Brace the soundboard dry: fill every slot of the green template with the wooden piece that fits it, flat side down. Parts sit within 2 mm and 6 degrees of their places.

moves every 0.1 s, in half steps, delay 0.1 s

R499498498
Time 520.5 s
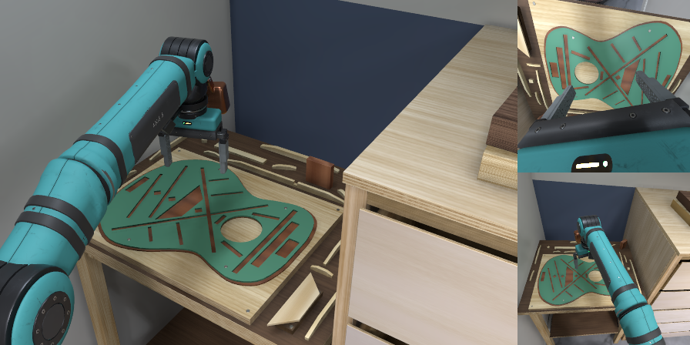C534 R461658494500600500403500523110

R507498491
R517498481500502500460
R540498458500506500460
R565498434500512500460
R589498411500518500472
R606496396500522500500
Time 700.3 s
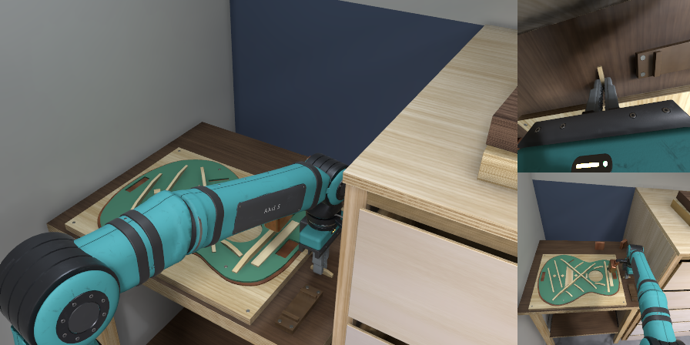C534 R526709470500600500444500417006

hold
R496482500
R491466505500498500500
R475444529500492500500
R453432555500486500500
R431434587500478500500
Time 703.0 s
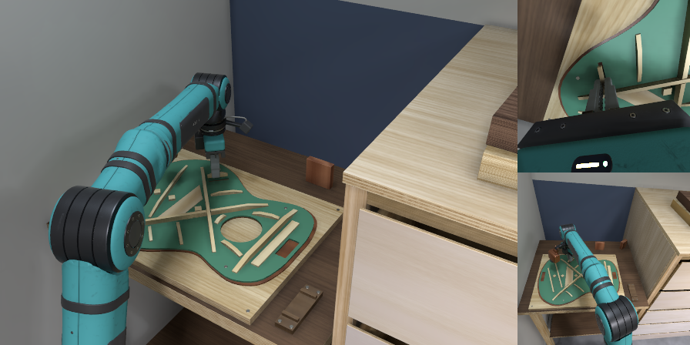C534 R465700549500600500516500401006

hold
R501498497
R502498496
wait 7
R500504500
R502510499497498499500
R502514499
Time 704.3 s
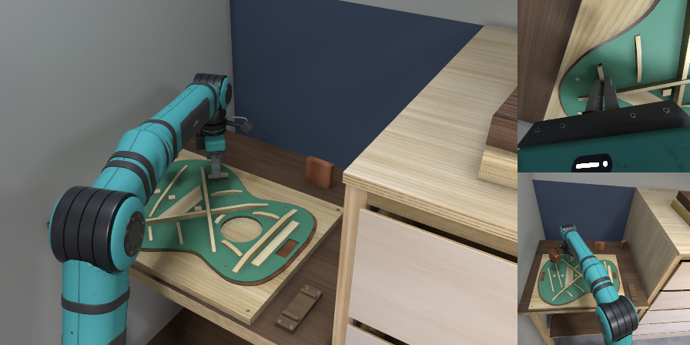C534 R466700548500600500516500401006

R499514498
R499512498
R499508498
hold
hold
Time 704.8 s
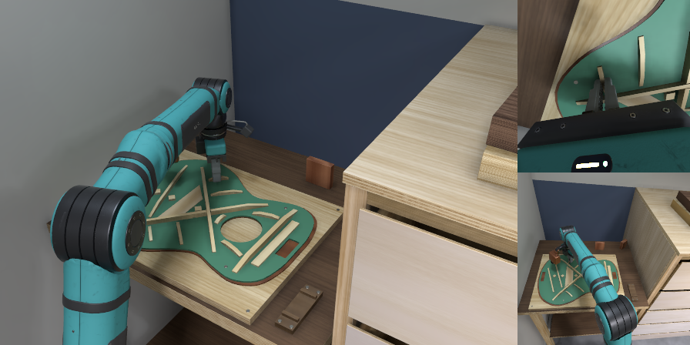C534 R466703548500600498517498401006

R499500498500500500510
R499500498500500500508
hold
hold
hold
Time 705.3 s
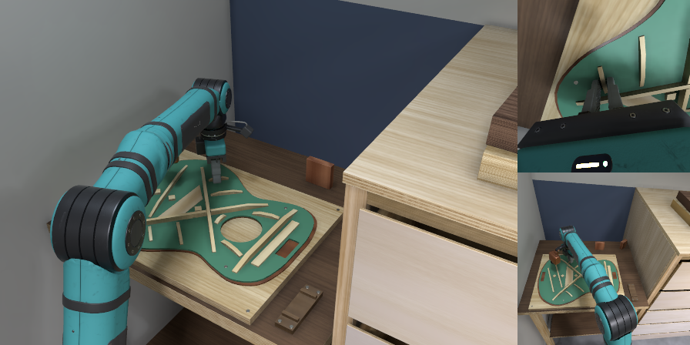C534 R466704549500600499517499401014

hold
R501484497
R507464496
R525432495500506500500
R551408491500516500500
R587402486500532500500
R617412482502548499540
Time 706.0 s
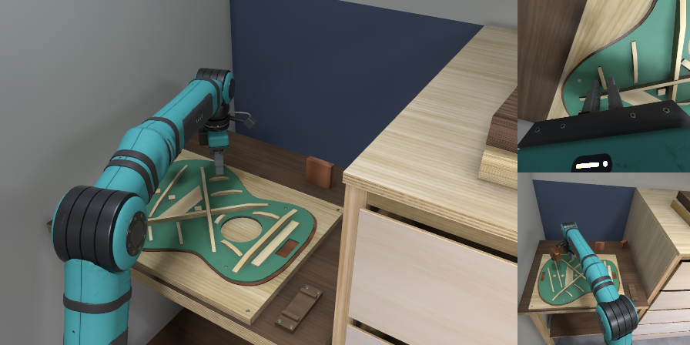C534 R469695548500600499514499401014

R642436477502560499540
R655458476502566499540
R661478475500568500539
R663490474499570498500
R663496474499570498500
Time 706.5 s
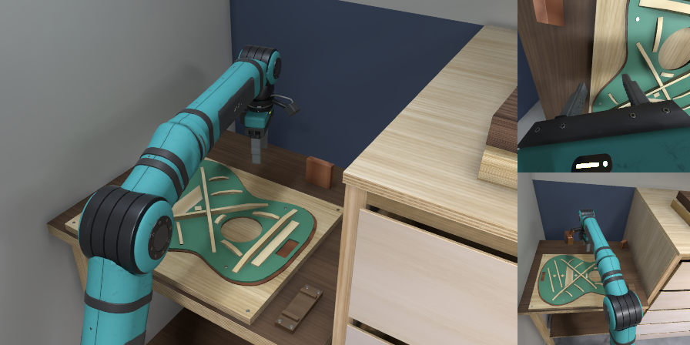C534 R498682544499600499473499404074

R663498474501570497500
R664498476501570497500
R664498476501570497500
R662498477501570497500
R661498475501570497500
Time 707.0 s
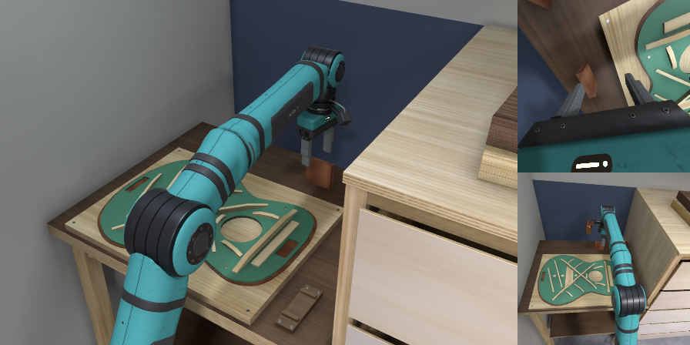C534 R536682539499600499426499433074

R661498475501570497500
R657500475500568500500
R640510478500560500500
R616520481499548498500
R577526485499530498500
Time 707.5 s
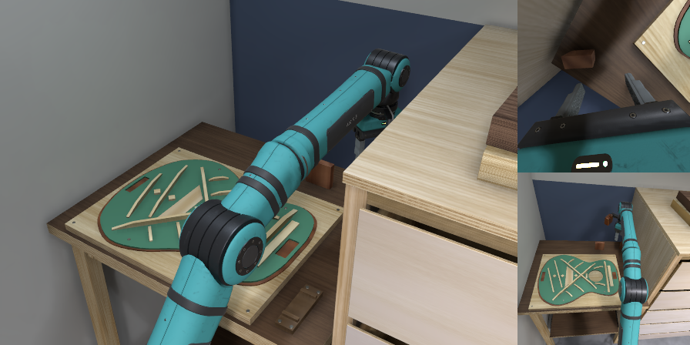C534 R566682534499600500404499472074

R542526492
R516518495
hold
hold
hold
